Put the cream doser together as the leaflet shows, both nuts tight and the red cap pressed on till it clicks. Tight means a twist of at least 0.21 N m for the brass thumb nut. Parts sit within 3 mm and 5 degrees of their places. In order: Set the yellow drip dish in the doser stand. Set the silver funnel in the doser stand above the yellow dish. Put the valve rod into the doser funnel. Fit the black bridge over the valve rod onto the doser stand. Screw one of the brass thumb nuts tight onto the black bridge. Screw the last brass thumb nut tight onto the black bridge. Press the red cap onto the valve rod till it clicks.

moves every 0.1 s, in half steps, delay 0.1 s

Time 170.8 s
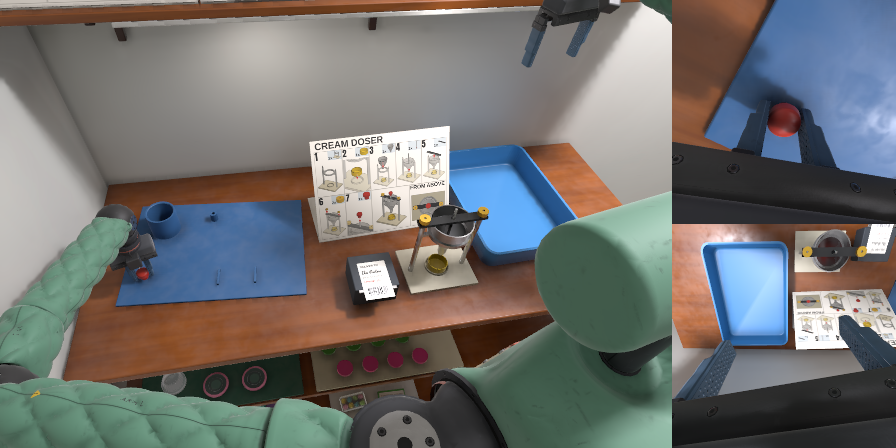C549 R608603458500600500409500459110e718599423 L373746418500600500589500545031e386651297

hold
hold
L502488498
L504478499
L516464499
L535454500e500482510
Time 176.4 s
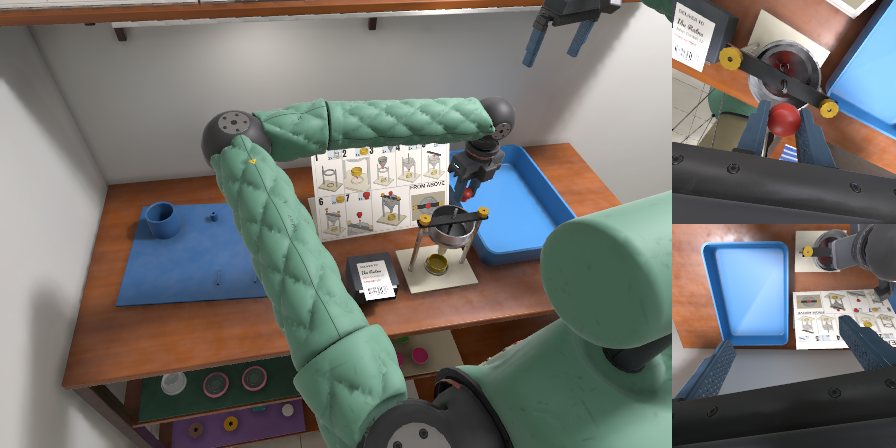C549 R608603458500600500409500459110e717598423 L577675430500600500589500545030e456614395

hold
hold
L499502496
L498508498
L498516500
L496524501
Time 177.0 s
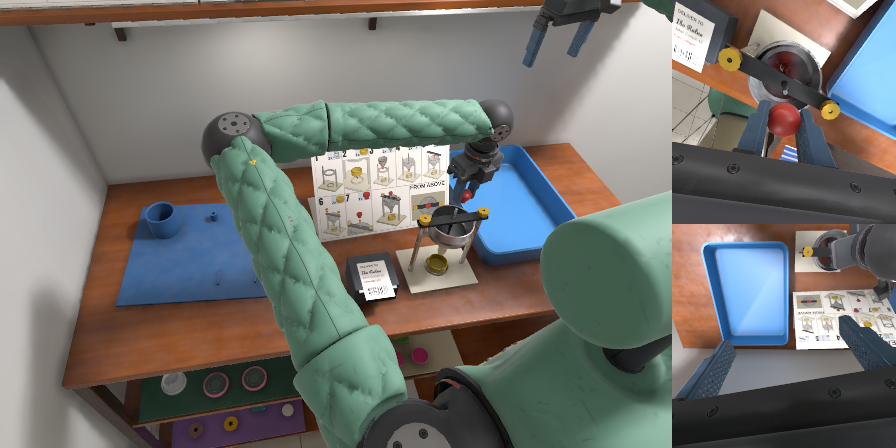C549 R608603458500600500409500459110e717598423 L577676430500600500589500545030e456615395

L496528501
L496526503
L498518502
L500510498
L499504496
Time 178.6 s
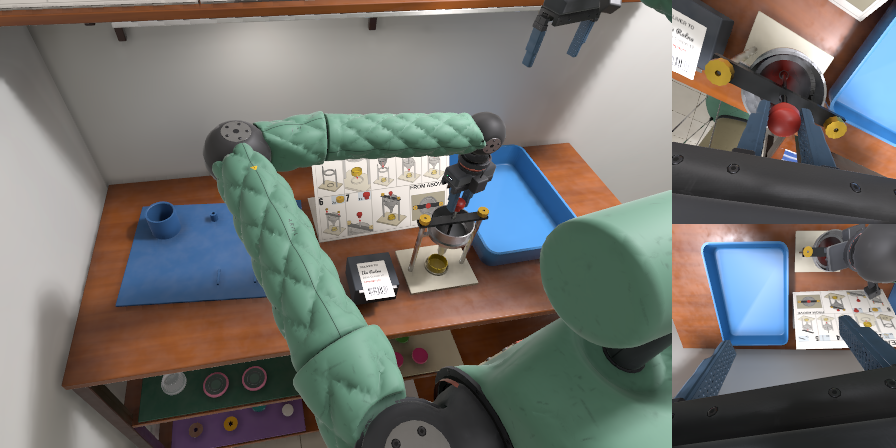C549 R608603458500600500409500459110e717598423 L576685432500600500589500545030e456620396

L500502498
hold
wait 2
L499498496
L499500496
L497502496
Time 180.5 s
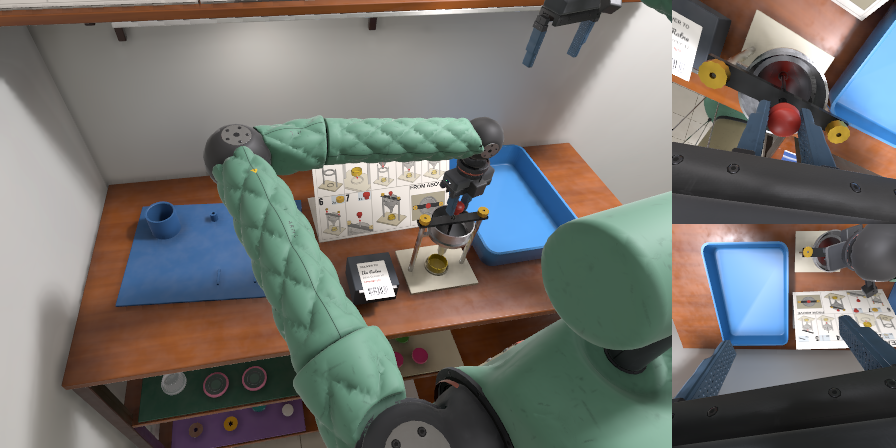C549 R608603458500600500409500459110e717598423 L576688432501600500589499545030e455622396

hold
L498512498
L498506498
L497502496
L497498496500500502526
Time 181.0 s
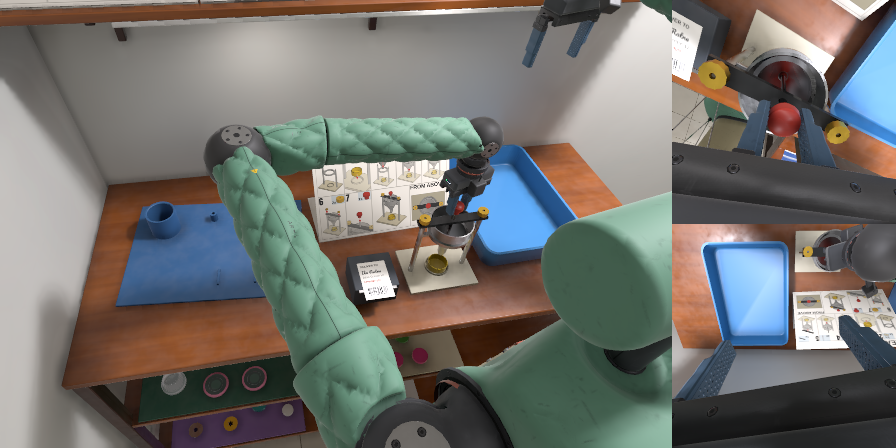C549 R608603459500600500409500459110e717598423 L576688432501600500589499545030e455622396

L497496496
hold
hold
hold
hold
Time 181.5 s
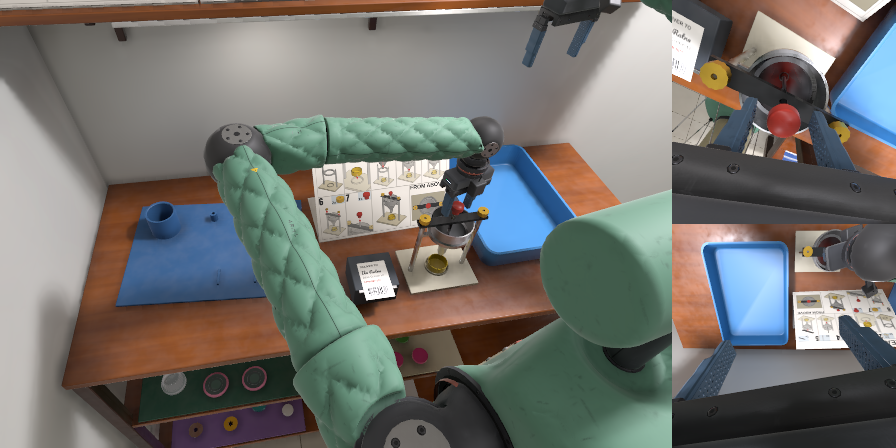C549 R608603458500600500409500459110e717598423 L576688432500600500589500545056e455622396

hold
L499490496
L499482496
L499468494
L496456491
L492452477
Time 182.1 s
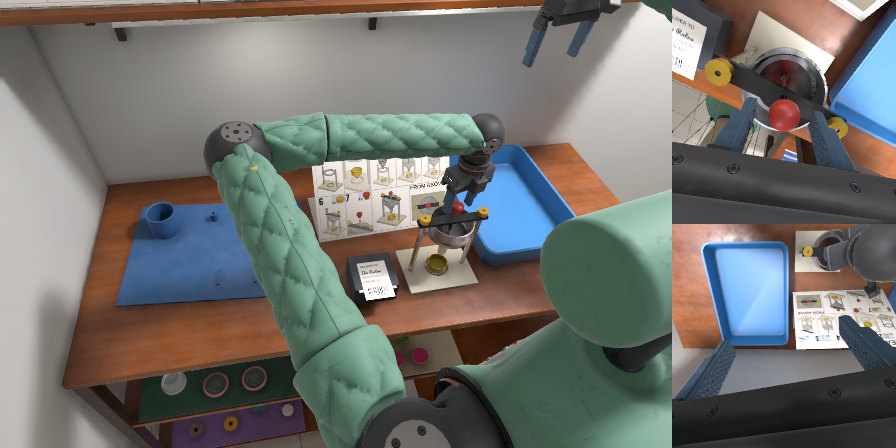C549 R608603459500600500409500459110e717598423 L576686432500600500589500545056e455620396

L485456462e488478488
L479468443e476480482
L474480427
L471484420
L471488420
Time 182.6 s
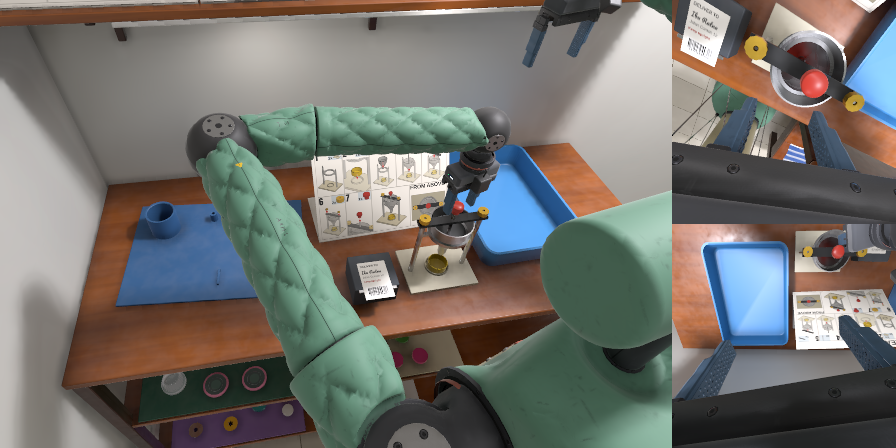C549 R608603458500600500409500459110e717598423 L572676422500600500589500545056e449613391

L472490428
L478490437
L485492454
L491496471
L495498485
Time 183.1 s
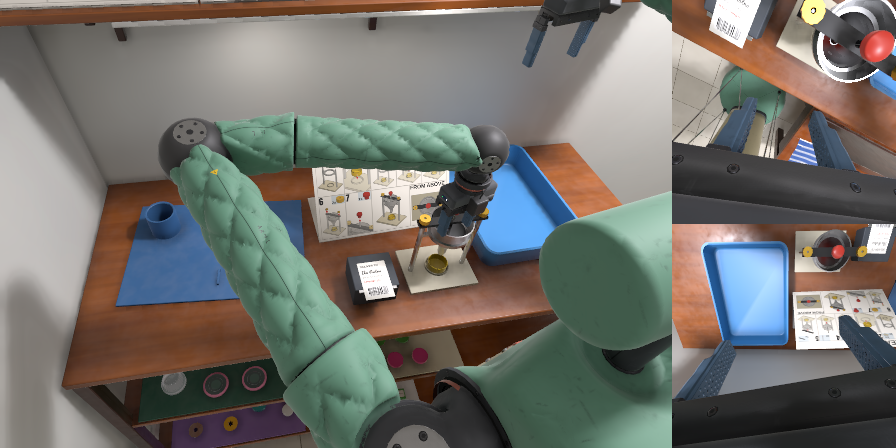C549 R608603458500600500409500459110e717598423 L566673404500600500589500545056e441612385

L497498493
hold
hold
hold
hold
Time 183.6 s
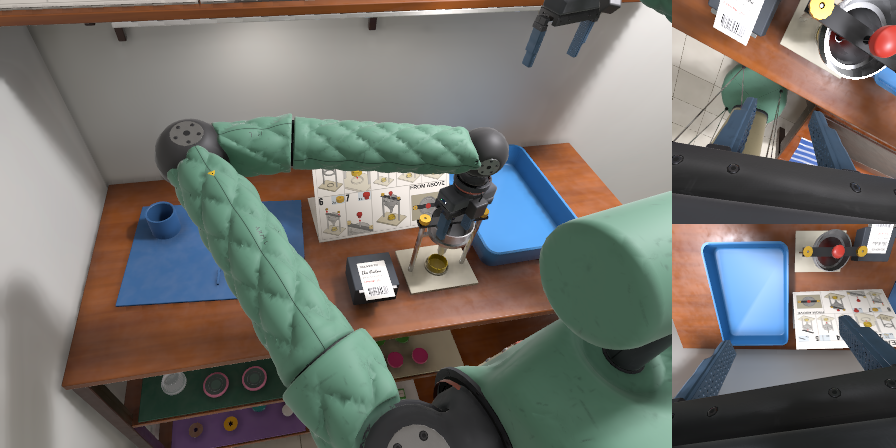C549 R608603459500600500409500459110e717598423 L565673401500600500589500545056e440612385

hold
hold
hold
hold
hold
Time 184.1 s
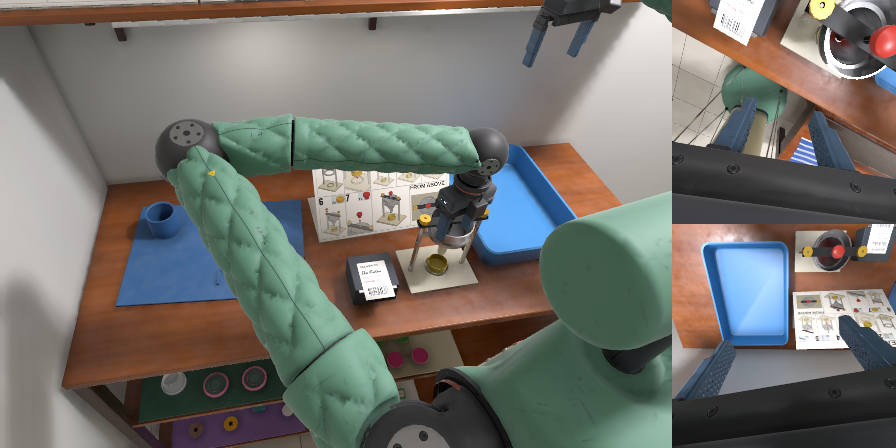C549 R608603458500600500409500459110e717598423 L565673401500600500589500545056e440612385

done
